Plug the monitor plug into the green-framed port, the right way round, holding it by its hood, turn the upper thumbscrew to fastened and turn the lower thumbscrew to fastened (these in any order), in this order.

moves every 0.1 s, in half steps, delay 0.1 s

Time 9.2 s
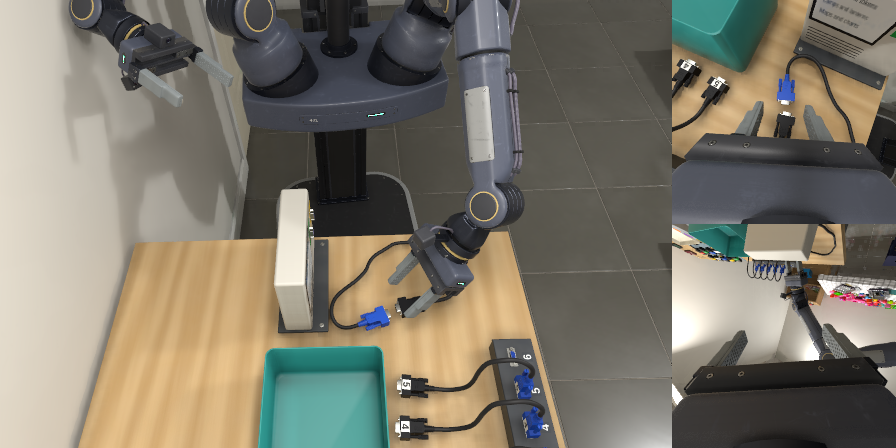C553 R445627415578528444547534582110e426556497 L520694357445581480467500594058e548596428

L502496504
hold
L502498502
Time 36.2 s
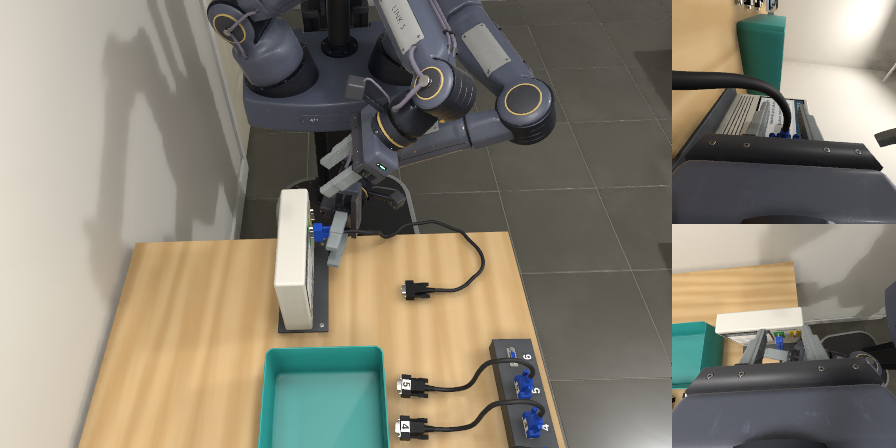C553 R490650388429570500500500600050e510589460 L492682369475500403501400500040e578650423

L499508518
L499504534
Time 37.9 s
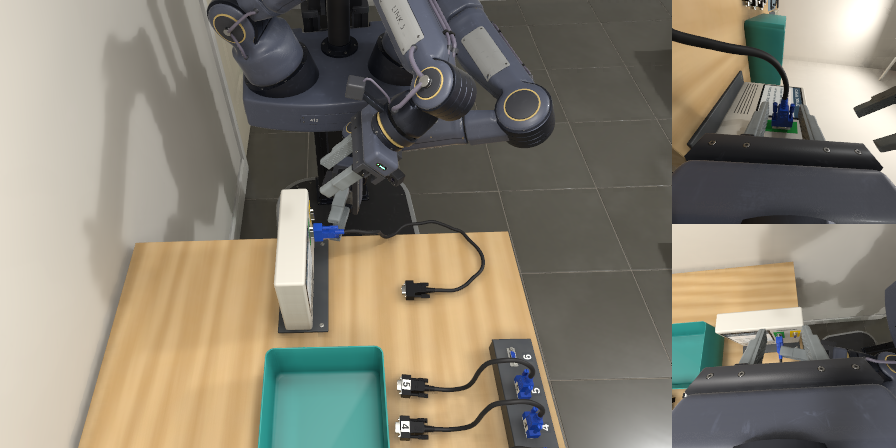C553 R490650388429570500500500600050e510589460 L493681385474500403501400499049e578653424

L525488551500522500500
L523488547500522500500
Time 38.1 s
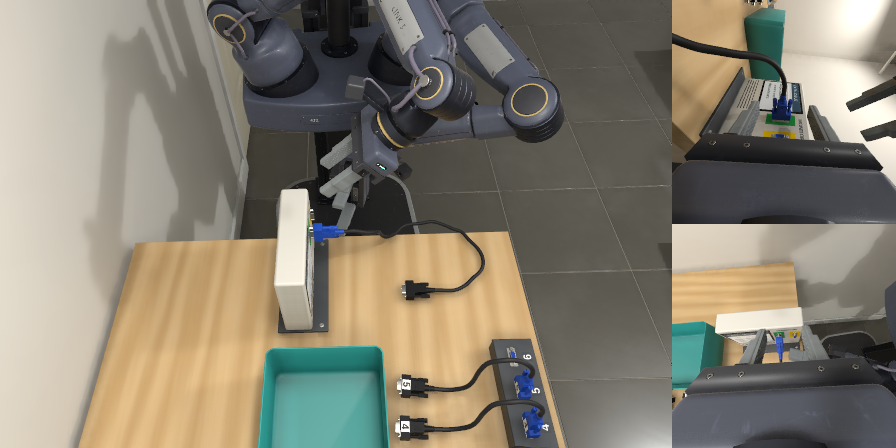C553 R490650388429570500500500600050e510589460 L496680392466500406501400500070e586648427

L515492534500516500500
L505496518500510500500
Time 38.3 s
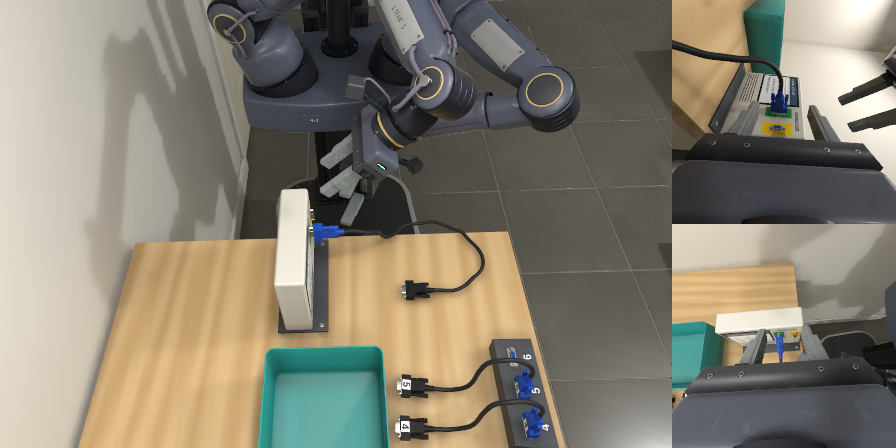C553 R490650388429570500500500600050e510589460 L498679395460500408501400500070e589647428

L500498508
hold
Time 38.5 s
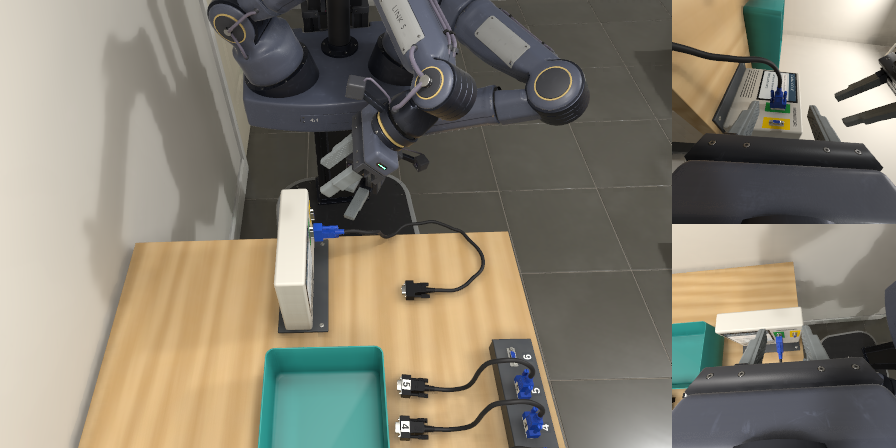C553 R490650388429570500500500600050e510589460 L499679397457500410501400500070e591645429

hold
hold
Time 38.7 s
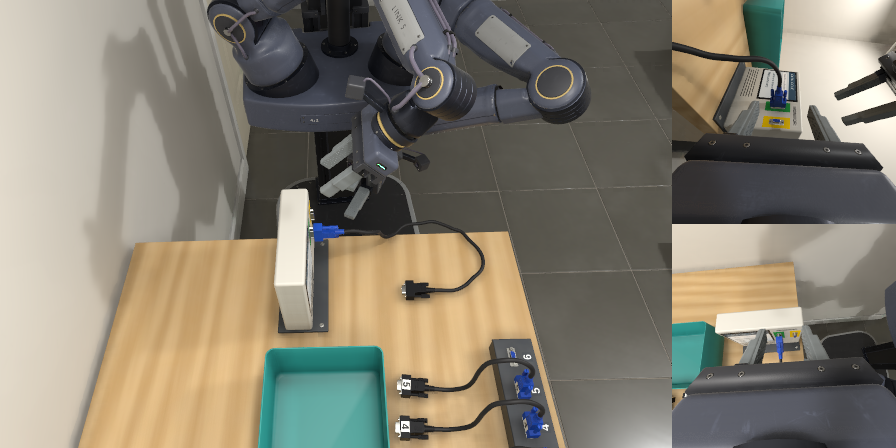C553 R490650388429570500500500600050e510589460 L499679398456500410501400500070e592645429

hold
hold
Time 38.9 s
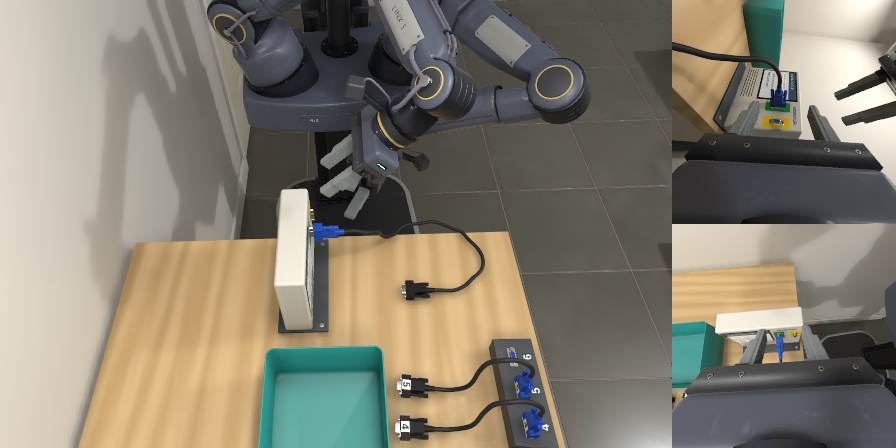C553 R490650388429570500500500600050e510589460 L499679398456500410501400500070e592645429

hold
hold
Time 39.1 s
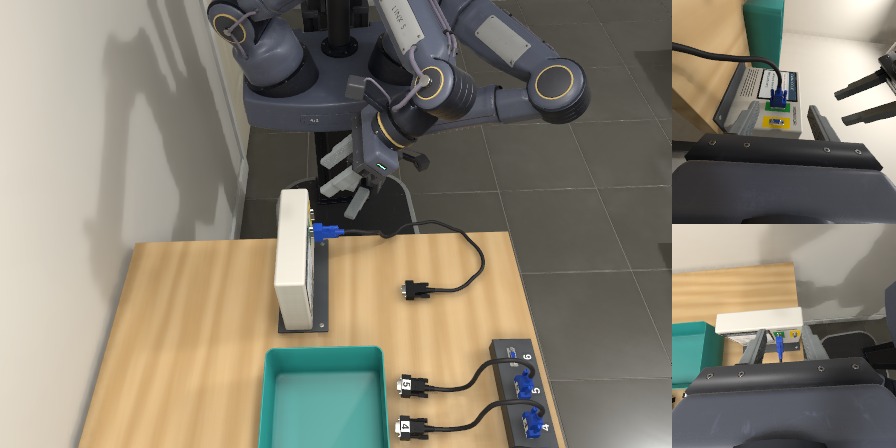C553 R490650388429570500500500600050e510589460 L499679398456500410501400500070e592645429

hold
hold
